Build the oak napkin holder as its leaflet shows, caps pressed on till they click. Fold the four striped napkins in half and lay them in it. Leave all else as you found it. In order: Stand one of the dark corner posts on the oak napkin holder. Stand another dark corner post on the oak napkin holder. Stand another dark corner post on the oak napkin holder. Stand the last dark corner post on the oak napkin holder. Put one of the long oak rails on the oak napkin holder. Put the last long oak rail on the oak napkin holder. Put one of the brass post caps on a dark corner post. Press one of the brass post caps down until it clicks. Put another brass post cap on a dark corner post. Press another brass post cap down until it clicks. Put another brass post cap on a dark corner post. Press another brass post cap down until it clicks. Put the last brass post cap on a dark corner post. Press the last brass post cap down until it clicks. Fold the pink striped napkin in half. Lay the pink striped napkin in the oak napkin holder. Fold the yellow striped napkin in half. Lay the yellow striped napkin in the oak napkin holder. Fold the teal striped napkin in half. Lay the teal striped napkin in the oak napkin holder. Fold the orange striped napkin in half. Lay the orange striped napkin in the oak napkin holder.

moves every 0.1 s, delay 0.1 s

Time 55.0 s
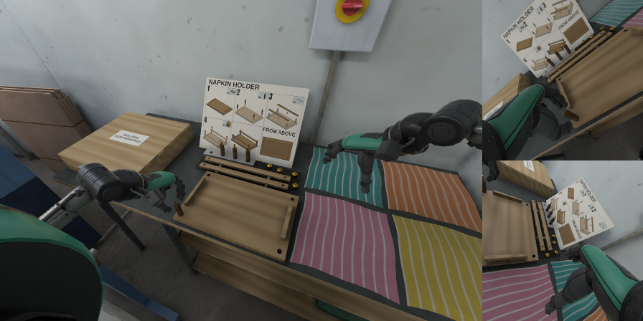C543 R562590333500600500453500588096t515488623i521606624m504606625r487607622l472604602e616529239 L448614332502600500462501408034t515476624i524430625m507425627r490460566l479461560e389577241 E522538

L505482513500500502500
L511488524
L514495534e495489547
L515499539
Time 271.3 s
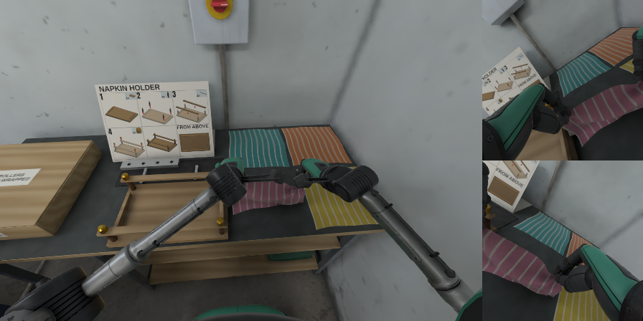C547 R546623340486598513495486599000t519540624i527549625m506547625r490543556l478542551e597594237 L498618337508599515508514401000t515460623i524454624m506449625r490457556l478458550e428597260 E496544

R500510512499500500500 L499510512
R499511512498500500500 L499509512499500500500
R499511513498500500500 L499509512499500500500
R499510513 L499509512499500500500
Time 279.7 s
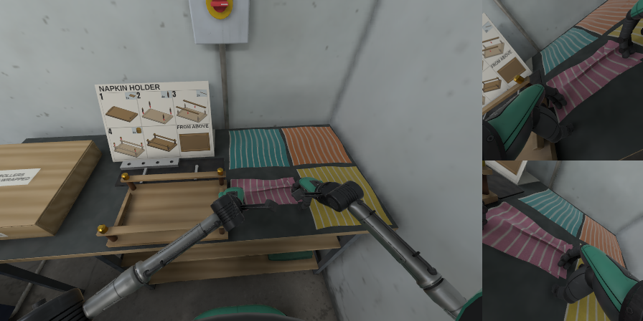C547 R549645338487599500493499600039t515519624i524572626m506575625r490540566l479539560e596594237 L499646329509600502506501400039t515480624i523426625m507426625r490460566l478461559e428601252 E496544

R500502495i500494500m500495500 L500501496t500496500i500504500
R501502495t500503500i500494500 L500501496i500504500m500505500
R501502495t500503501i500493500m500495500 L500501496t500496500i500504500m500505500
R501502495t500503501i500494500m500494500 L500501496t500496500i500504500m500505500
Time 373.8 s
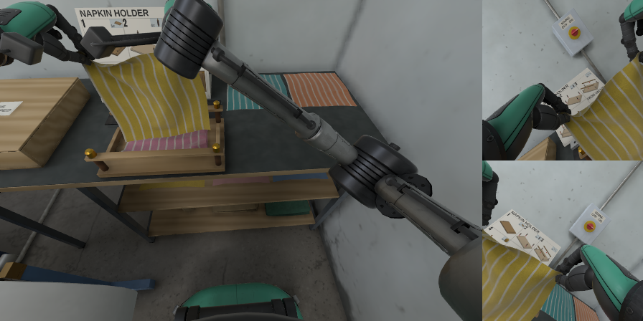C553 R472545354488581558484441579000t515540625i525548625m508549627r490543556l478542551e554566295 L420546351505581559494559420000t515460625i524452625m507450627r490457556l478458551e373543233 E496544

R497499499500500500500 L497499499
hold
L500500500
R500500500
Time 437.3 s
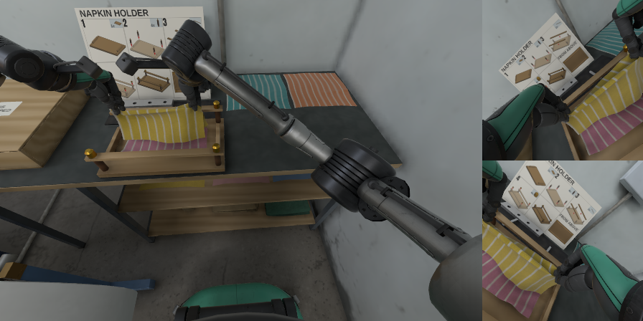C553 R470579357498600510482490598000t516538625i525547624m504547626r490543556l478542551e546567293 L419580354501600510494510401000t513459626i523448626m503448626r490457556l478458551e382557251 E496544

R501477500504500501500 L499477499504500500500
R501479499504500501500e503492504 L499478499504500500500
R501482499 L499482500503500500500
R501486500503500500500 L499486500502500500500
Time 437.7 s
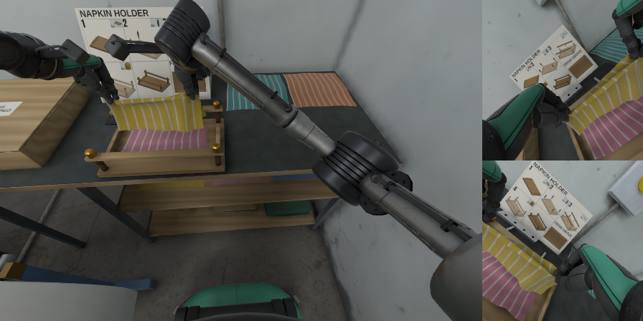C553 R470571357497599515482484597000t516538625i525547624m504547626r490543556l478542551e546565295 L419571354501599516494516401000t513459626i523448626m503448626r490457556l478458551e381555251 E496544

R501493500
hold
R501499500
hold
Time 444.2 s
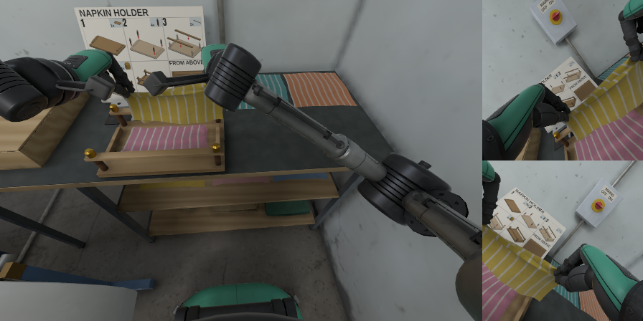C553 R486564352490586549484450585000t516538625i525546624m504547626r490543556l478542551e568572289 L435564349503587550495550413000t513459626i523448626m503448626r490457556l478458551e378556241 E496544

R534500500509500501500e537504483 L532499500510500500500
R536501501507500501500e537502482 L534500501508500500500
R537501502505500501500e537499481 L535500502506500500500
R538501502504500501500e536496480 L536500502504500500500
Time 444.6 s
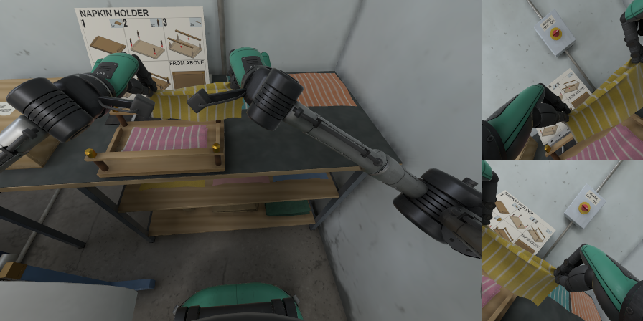C553 R500564353488580559485440578000t516538625i525546624m504547626r490543556l478542551e583574283 L449564350504580560495560420000t513459626i523448626m503448626r490457556l478458551e384566246 E496544

R537501502504500500500e535494478 L535499502504500500500
R536500502504500500500e534492478 L534500502505500500500
R532500501504500500500e530491479 L531500501504500500500
R527501501503500501500e525492482 L526500501503499500500
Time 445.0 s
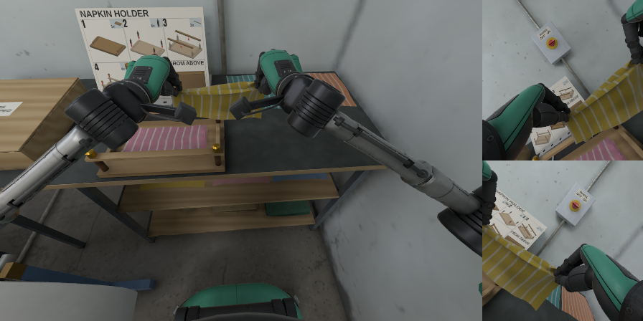C553 R514564354488576563486436575000t516538625i525546624m504547626r490543556l478542551e597572274 L463565351504576564495565424000t513459626i523448626m503448626r490457556l478458551e394575254 E496544

R521500501e518493486 L519499501
R515500501502501500500e513494490 L513500501502500500500
R508499500e507496494 L506499501
Re503498497 L502500500
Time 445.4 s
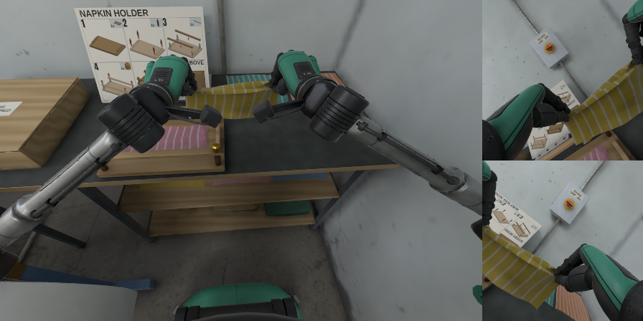C553 R522564355488574566487433573000t516538625i525546624m504547626r490543556l478542551e605569268 L471565351504575567496567426000t513459626i523448626m503448626r490457556l478458551e401579258 E496544

R501499500
L499499500
hold
R501500500
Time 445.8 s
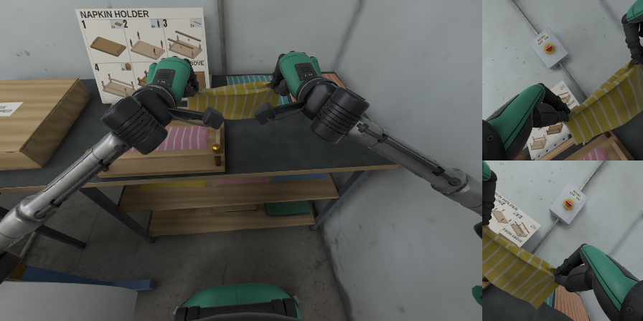C553 R522565355488574566487433573000t516538625i525546624m504547626r490543556l478542551e606569268 L471565351504574567496567426000t513459626i523448626m503448626r490457556l478458551e401579259 E496544

hold
hold
hold
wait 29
Re494513496
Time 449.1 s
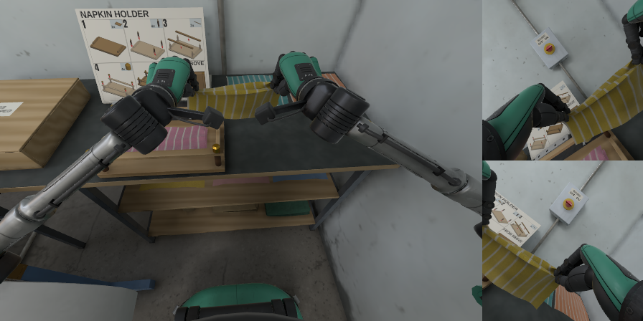C553 R522565355488574566487433573000t516538625i525546624m504547626r490543556l478542551e606569268 L471565351504574567496567426000t513459626i523448626m503448626r490457556l478458551e401579259 E496544

Re485527491
Re478535488
R501500500500500500500e474535486
Re471534485
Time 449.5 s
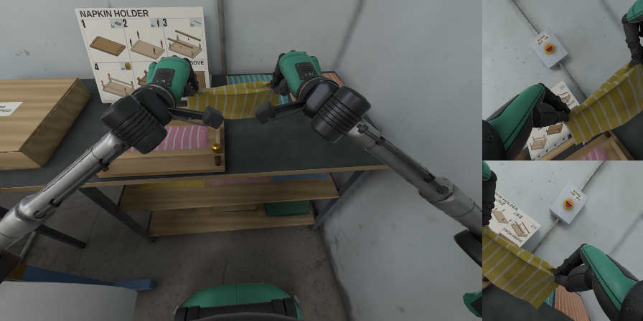C553 R522564355487574566487433573000t516538625i525546624m504547626r490543556l478542551e600578265 L471565351504574567496567426000t513459626i523448626m503448626r490457556l478458551e401579259 E496544

Re467533485
R501500500e463531485
Re460529484
R501500500e457525484
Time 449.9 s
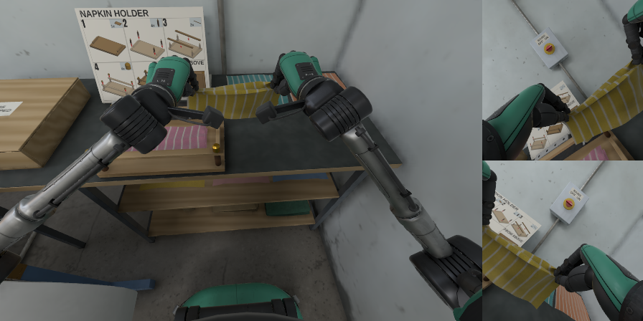C553 R522564355487574565486433573000t516538625i525546624m504547626r490543556l478542551e587591259 L471565351504574567496567426000t513459626i523448626m503448626r490457556l478458551e401579259 E496544

Re457521484
Re471512490
hold
hold
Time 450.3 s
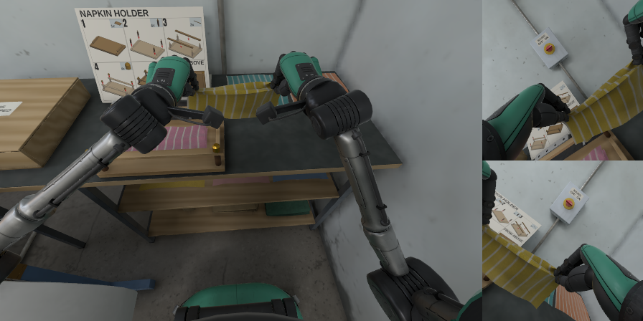C553 R522565355487574566486433573000t516538625i525546624m504547626r490543556l478542551e571599253 L471565351504574567496567426000t513459626i523448626m503448626r490457556l478458551e401579259 E496544

hold
hold
R504499500 L502500500
R509500500 L507500500
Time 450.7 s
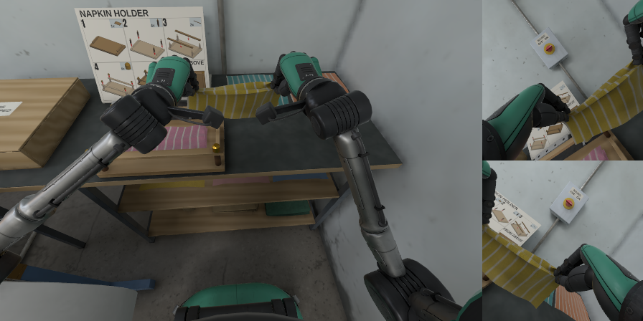C553 R522565355487574566486433573000t516538625i525546624m504547626r490543556l478542551e571600253 L471565351504574567496567426000t513459626i523448626m503448626r490457556l478458551e401579259 E496544

R515500500 L513500501501500500500
R519501500501500500500 L517501501
R524501500502500500500 L522501501502500500500
R528501500 L526501501
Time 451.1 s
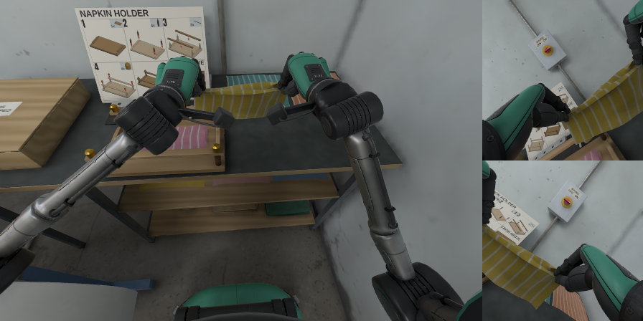C553 R527565355487574566487433573000t516539625i525546624m504547626r490543556l478542551e575599251 L476565351504574567496567426000t513459626i523448626m503448626r490457556l478458551e405581261 E496544

R530501501502500500500 L528502501
R530501501 L528502500502499500500e522504512
R530502501502500500500 L528502501
R529501500 L527501501502500500500
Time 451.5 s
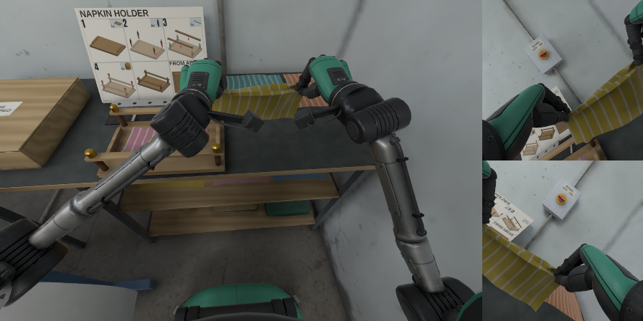C553 R539566355487572568487431571000t516539625i525546624m504547626r490543556l478542551e583598246 L487566352504573569496569427000t513459626i523448626m503448626r490457556l478458551e415584265 E496544

R526501501 L524501501
R522500501501500500500 L520501500501500500500
R517500501 L515500500
R512500500501500500500 L510500500501500500500
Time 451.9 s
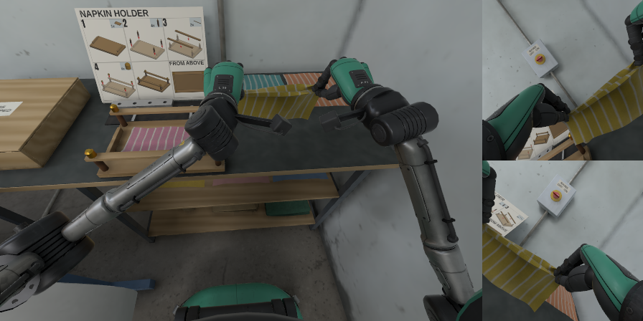C553 R548567356487572569487430570000t516539625i525547624m504547626r490543556l478542551e590596241 L497567352505571570496570429000t513459626i523448626m503448626r490457556l478458551e423585269 E496544

L505500501
R502499500
hold
hold
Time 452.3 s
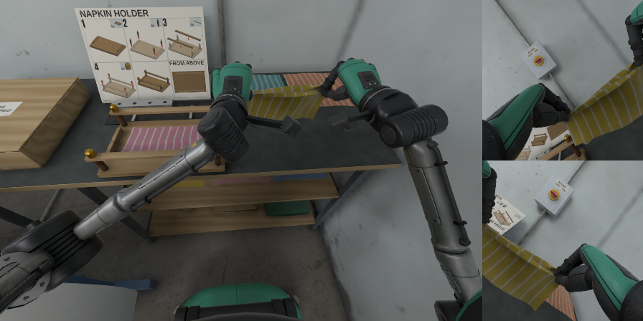C553 R552567356487571569487429570000t516539625i525546624m504547626r490543556l478542551e591595240 L501567352505571570496571429000t513459626i523448626m503448626r490457556l478458551e426586269 E496544

hold
B492500500
B478500500
B462500500
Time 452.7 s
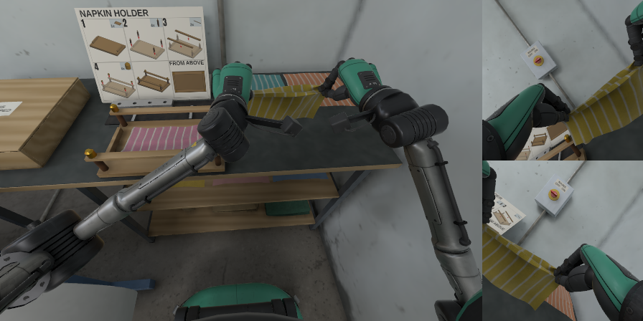C553 R552567356487571569487429570000t516539625i525546624m504547626r490543556l478542551e592595239 L501567352505571570496571429000t513459626i523448626m503448626r490457556l478458551e426585268 E496544

B454500500
B454500500
L498499499 B465500500
B481500500
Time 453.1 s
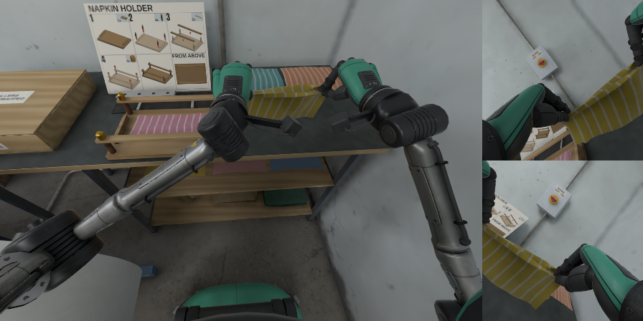C553 R552567356487570570487429569000t516539625i525547624m504547626r490543556l478542551e591595241 L501567353505570571496571430000t513459626i523448626m503448626r490457556l478458551e426586271 E496544

hold
hold
hold
hold
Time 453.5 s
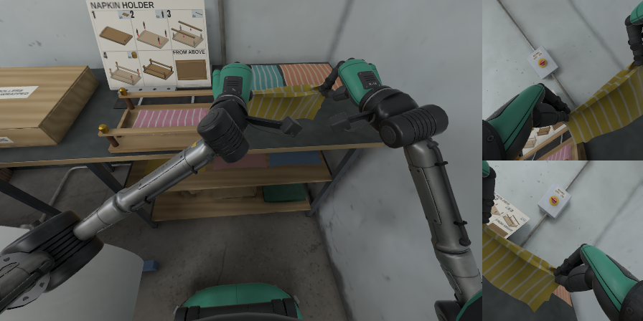C553 R552567355487571569487430570000t516539625i525547624m504547626r490543556l478542551e592595239 L501568352505571570496570429000t513459626i523448626m503448626r490457556l478458551e426585268 E496544

hold
hold
hold
R500500501
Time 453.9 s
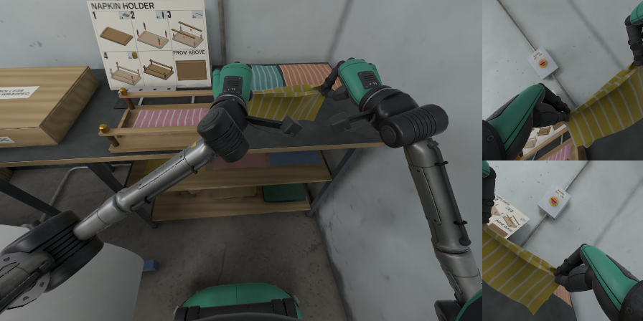C553 R552567356487571569487429570000t516539625i525547624m504547626r490543556l478542551e591595240 L501567352505571570496571429000t513459626i523448626m503448626r490457556l478458551e426586270 E496544

hold
hold
R500499499 L500499499500500500500
R500500500 L500500500
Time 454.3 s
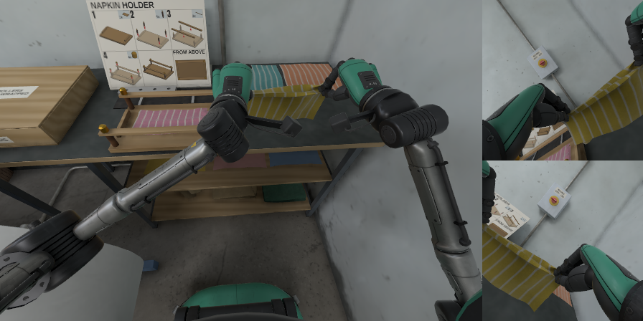C553 R552567356487571569487429570000t516539625i525547624m504547626r490543556l478542551e592595240 L501567352505571570496571429000t513459626i523448626m503448626r490457556l478458551e426586269 E496544

hold
hold
hold
hold
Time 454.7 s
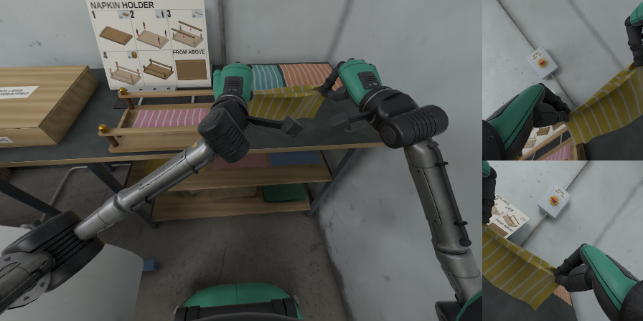C553 R553567356487571569487429570000t516539625i525546624m504547626r490543556l478542551e592595239 L502567352505571570496570429000t513459626i523448626m503448626r490457556l478458551e426586269 E496544

hold
hold
hold
hold
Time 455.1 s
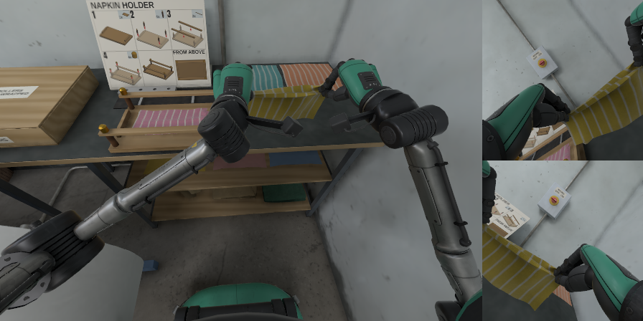C553 R553567356487571569487429570000t516539625i525546624m504547626r490543556l478542551e592595239 L502567352505571570496570429000t513459626i523448626m503448626r490457556l478458551e426586269 E496544

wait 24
R500500498 L499501498
R501502496 L500502496
R503504492 L502505493
R504506490 L503507490
R505509487 L505509487
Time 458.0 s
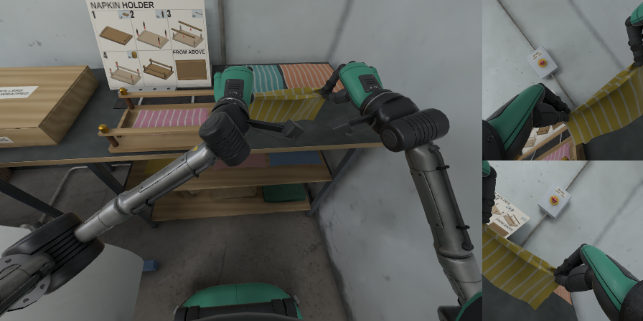C553 R553569354487571569487430570000t516539625i525547624m504547626r490543556l478542551e592595237 L502569350505571570496570429000t513459626i523448626m503448626r490457556l478458551e426586268 E496544

R506511485 L505511486
R506511484 L505511485
R506511485 L505512484
R505512486 L505513486
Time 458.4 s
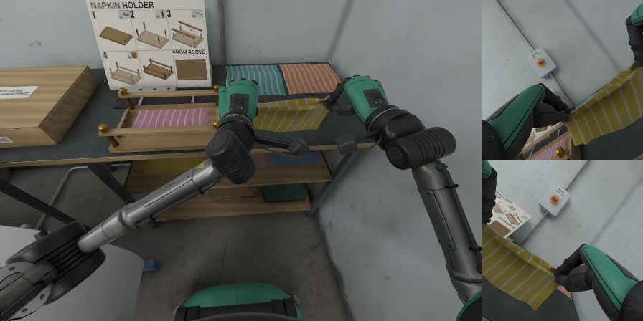C553 R556573348487571569487429570000t516539625i525547624m504547626r490543556l478542551e593595228 L505573345505571570496571429000t513459626i523448626m503448626r490457556l478458551e427589265 E496544

R505515488 L505515488e499505493
R504517492 L503517492e497504494
R502519495 L501520495e497504493
R500520498 L500521498e497504492
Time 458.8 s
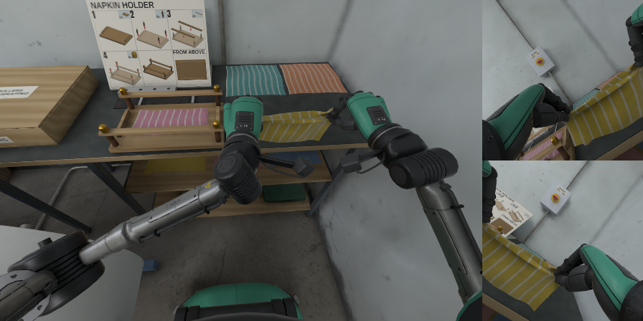C553 R558579343487571569487429570000t516539625i525547624m504547626r490543556l478542551e593594219 L507579340505571570496571429000t513459626i523448626m503448626r490457556l478458551e427591262 E496544

R500521500 L500521500e497503493
R500520500 L500521500e497502493
R500521500 L500521500e497503493
R499520501 L499521501e498503494
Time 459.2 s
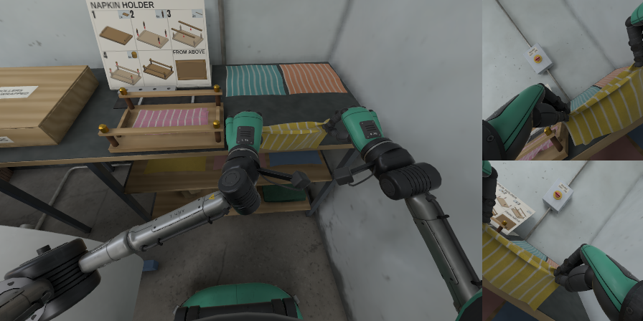C553 R558588343487571569487430570000t516539625i525546624m504547626r490543556l478542551e591594215 L507588340505571570496571429000t513459626i523448626m503448626r490457556l478458551e426593259 E496544

R499520502 L499521502e498503495
R499516505 L499517505e499501498
R499513508 L499514508499500500500
R499509511499499500500 L499510511
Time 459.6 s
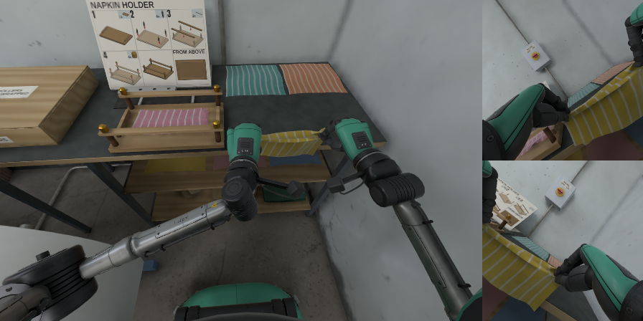C553 R558595343487571569487429570000t516539625i525546624m504547626r490543556l478542551e589595214 L507595340505571570496571429000t513459626i523448626m503448626r490457556l478458551e425594257 E496544

R498507512 L498508512499500500500
R499505513499500500500 L498506513499500500500
R499505513 L498505513
R498505513499500500500 L498505513499500500500
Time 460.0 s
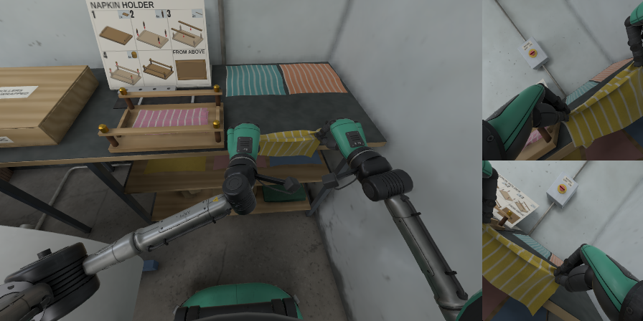C553 R558599348487572569487430571000t516539625i525546624m504547626r490543556l478542551e589596218 L507599345505572569496570428000t513459626i523448626m503448626r490457556l478458551e426593258 E496544

R498505513 L498505513
R499504513 L498505513
R499504513499499500500 L498505513499500500500
R499504513 L498505513
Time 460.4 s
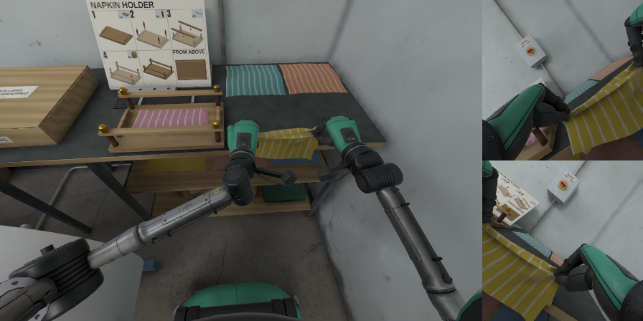C553 R558602353488572568487431571000t516539625i525546624m504547626r490543556l478542551e588597223 L507602350505573569496569428000t513459626i523448626m503448626r490457556l478458551e427593260 E496544

R498504512499500500500 L498505512499500501500
R498504511499500500500 L499505511499500501500
R499504511499500500500 L499504511499500500500e502496507
R499504511499500500500 L499504511499500500500
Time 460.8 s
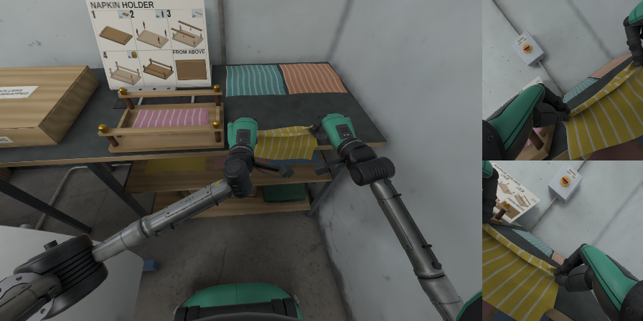C553 R557604358488574567486432572000t516539625i525546624m504547626r490543556l478542551e588597228 L507604355505574567496568426000t513459626i523448626m503448626r490457556l478458551e429592262 E496544

R499504511499500500500 L498505511499500500500
R498504511 L498505511
R498503511499500500500 L498504511499500500500
R499503511 L499504511
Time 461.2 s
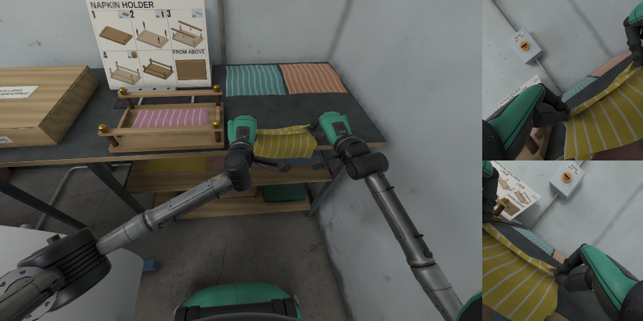C553 R557606363488575566486433573000t516539625i525546624m504547626r490543556l478542551e588598233 L506606359505575566496567426000t513459626i523448626m503448626r490457556l478458551e430591264 E496544

R499503510499499500500 L499504511499500500500
R499504510499499500500 L499505510498500500500
R499503511499500500500 L498505510
R499503510499500500500 L498504510
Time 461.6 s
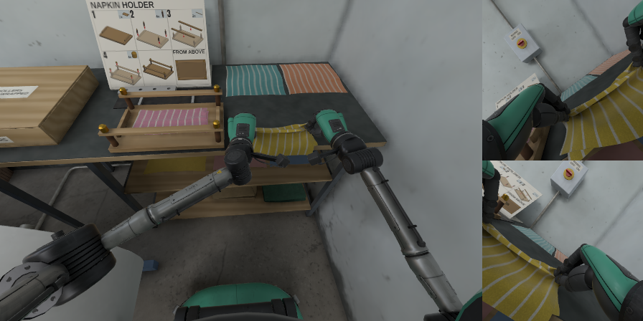C553 R557608367488576564486435574000t516539625i525546624m504547626r490543556l478542551e588597237 L506608363505576565496565424000t513458626i523448626m503448626r490457556l478458551e432590265 E496544

R499503508 L498503509
R500501506 L499501506
R500501504 L499501504499500500500
hold
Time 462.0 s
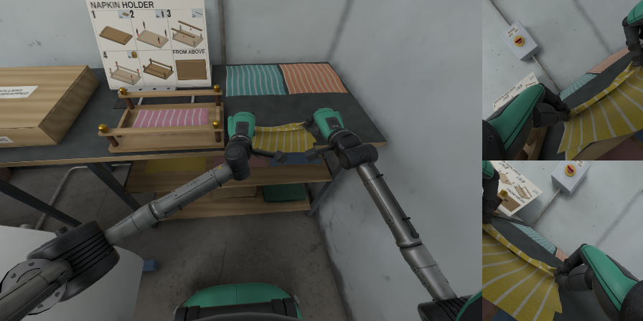C553 R556610370488576563486435575000t516539625i525546624m504547626r490543556l478542551e587597240 L506610367505576564496565424000t513458626i523448626m503448626r490457556l478458551e433589267 E496544

hold
hold
Rt501521491i496493497m501492494r500500501l500500501 Lt504475491i498511496m502511494r500500501l500500501
Rt500508496i499504501m501503498r500500503l500500503 Lt503491496i500500499m503501497r500501504l501502504
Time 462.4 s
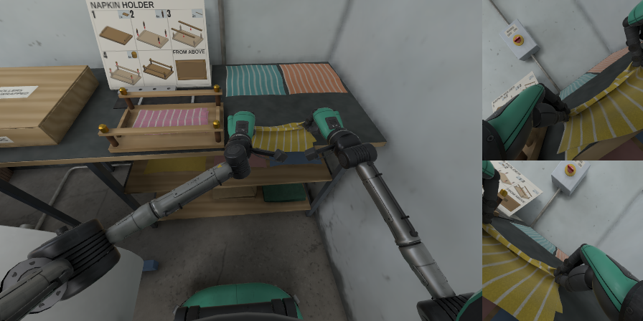C553 R556610371488576564486435575000t516539625i525546624m505547626r490543556l478542551e587597241 L506610367505577564496564423000t513458626i523448626m503448626r490457556l478458551e433589267 E496544

Rt499493499i500515502m501516500r500498505l501498506 Lt502509499i501487501m503490499r500502509l501502506
Rt498487500i500519502m500519500r500497508l501498507 Lt501515499i500485500m502486499r500501506l501502507
R500499500499500500500t499485500i500519499m499518500r500498506 Lt500518499i500482500m501485500l500501503
Rt500491501i499511499m500509500r500499505l500499503 Lt500511499i500493498m501492500r500500502l500500502
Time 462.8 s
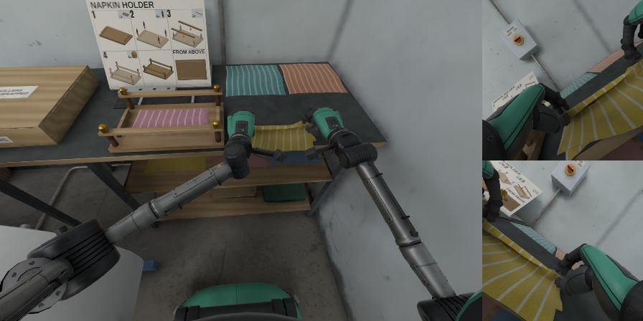C553 R557610371488576563486435575015t515531624i524561627m507563626r490541563l479540557e587597241 L506610367505577564496564423015t515467625i524436627m506437625r490459563l479460557e433589267 E496544

R499499500500500500500t500497500i500504499m499502500 Lt500504500i500499499m500498500r500500502l500500502
Ri500499500 Lm500501500
R500500499i500499500m500499500 Lr500500502
Lr500501501
